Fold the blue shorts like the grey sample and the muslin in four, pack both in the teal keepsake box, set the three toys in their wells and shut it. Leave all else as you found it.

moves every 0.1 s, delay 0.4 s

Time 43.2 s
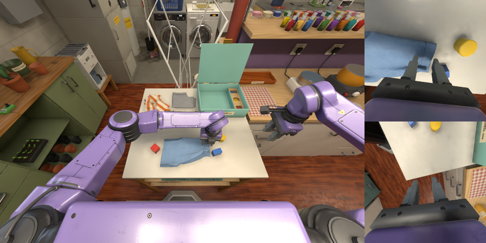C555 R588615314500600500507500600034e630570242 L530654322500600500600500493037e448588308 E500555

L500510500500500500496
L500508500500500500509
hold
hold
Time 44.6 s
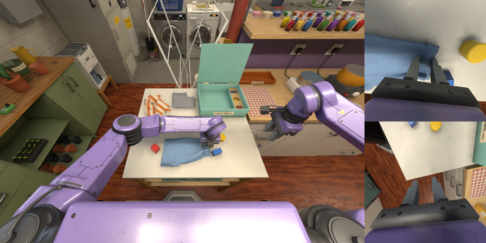C555 R588614314500600500507500600034e631570243 L530661322500600501600500493030e449591307 E500555

hold
L500504500
L500504500499500500497
L500504500499500500493
hold
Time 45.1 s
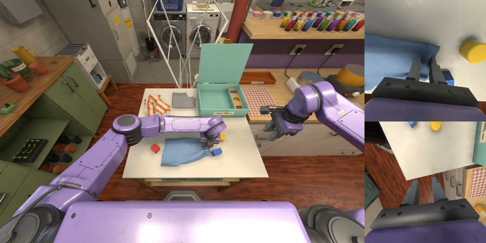C555 R588614314500600500507500600034e631570243 L530661322500600501600500493025e449591307 E500555

hold
hold
L499504500500500500493
hold
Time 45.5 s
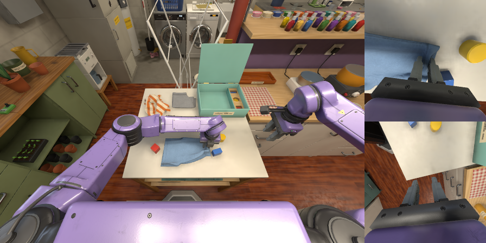C555 R588614314500600500507500600034e631570243 L530661322499600500600501493019e449591307 E500555

hold
L499504501
L499504501500500500495
hold
hold
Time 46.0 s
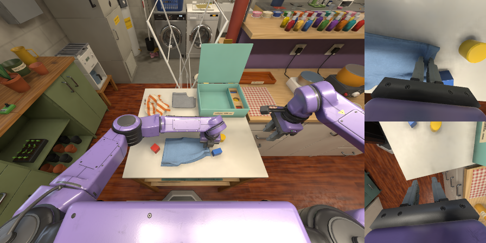C555 R588614314500600500507500600034e631570243 L530661322500600500600500493013e449591307 E500555

hold
L499504501500500500495
hold
hold
hold
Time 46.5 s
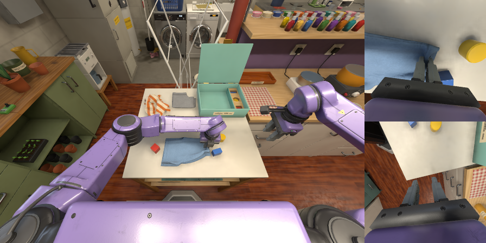C555 R588614314500600500507500600034e631570243 L530660322500600500600500493010e449591307 E500555

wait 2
L499500501
L500495501
L500490501
L501487501
L501484500
L501483499
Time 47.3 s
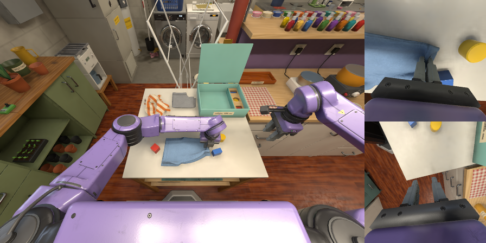C555 R588614314500600500507500600034e631570243 L530660322500600500600500493006e449591308 E500555

L499482499500501498490
L498482500500500496500
L495481501500500495500e484499503
L493481502500500494500
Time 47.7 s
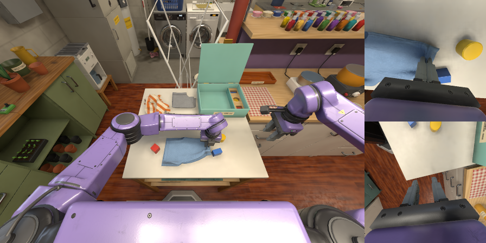C555 R588614314500600500507500600034e630570242 L531655322500600500600500493005e449588308 E500555

L491480501500500494500
L490481501500500494500
L493487501
L496493500
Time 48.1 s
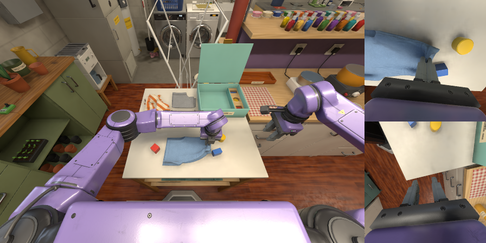C555 R588614314500600500507500600034e630570242 L530649322504600501600496493004e444587309 E500555

L499498500
hold
hold
hold
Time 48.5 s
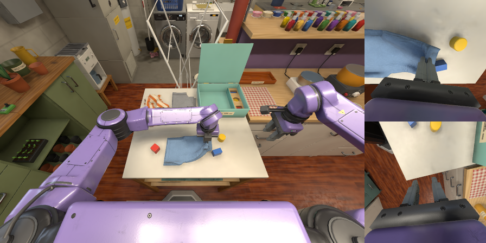C555 R588614314500600500507500600034e631570242 L527643323510599501599490493004e439586310 E500555

L493494500500500497500
L486489501500500495500
L480485501500500493500
L478486501500500492500
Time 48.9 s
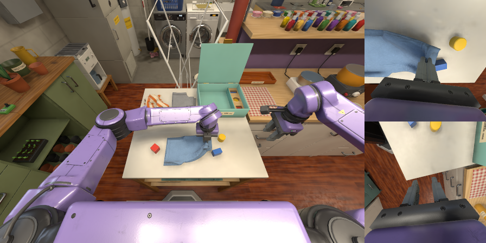C555 R588614314500600500507500600034e630570242 L527643323510599500599490493004e438586310 E500555

L477488501500500492500
L477490501499500492500
L477493502499500493500
L476494502500500493500
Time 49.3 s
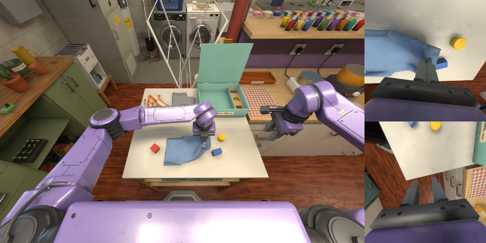C555 R588614314500600500507500600034e630570242 L522640323516599501598484493004e429587310 E500555

L474496502500500492500
L473497502500500492500
L473498502500500492500
L473499502500500492500
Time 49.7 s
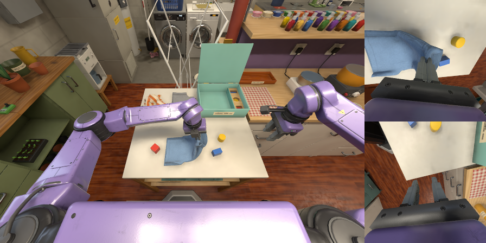C555 R588614314500600500507500600034e630570242 L514636323525597500597475493004e417588307 E500555

L472501502500500492500
L472504502500500492500
L471509502500500492500
L472512502500500492500
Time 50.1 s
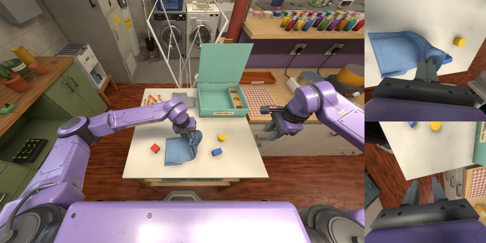C555 R588614314500600500507500600034e631570242 L505635324534594501594466493004e404591302 E500555

L480510501500500494500
hold
L497502500
hold
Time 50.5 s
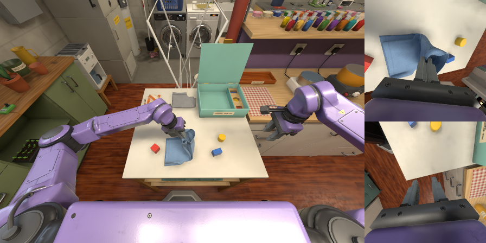C555 R588614314500600500507500600034e631570242 L496637325543590501590457493004e392594293 E500555

hold
hold
hold
hold
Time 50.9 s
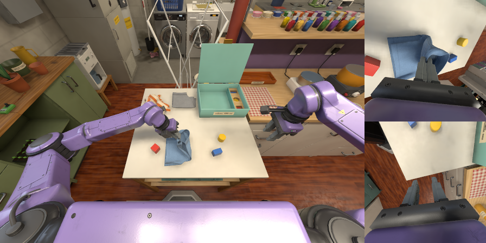C555 R588614314500600500507500600034e631570242 L492639325547588501588454493004e390595291 E500555

hold
hold
hold
L492505501500500496500
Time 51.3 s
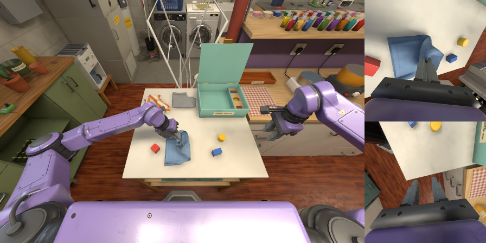C555 R588614314500600500507500600034e631570242 L492639325546589501588454493004e390595291 E500555

L484511501500500493500
L479516501500500491500e479511473
L479517501500500490500
L481516502500500490500
L484516502500500490500
L486515501500500491500
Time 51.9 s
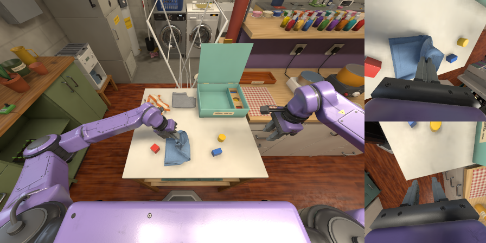C555 R588615314500600500507500600034e630570242 L490641325549587501587451493004e387596288 E500555

L488515501500500492500
L489514500500500493500
L490514500500500493500
L492514500500500493500
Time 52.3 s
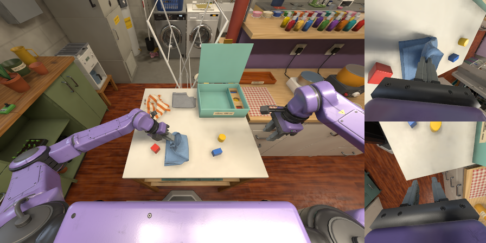C555 R588614314500600500507500600034e631570242 L483646326559581500580441493004e381599279 E500555

L494513501500500493500
L497509500
hold
hold
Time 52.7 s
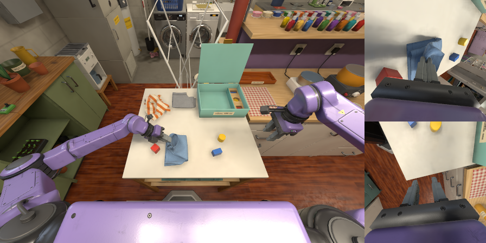C555 R588614314500600500507500600034e631570242 L479652326567574500574433493004e377600273 E500555

L500500500
hold
hold
L496500500
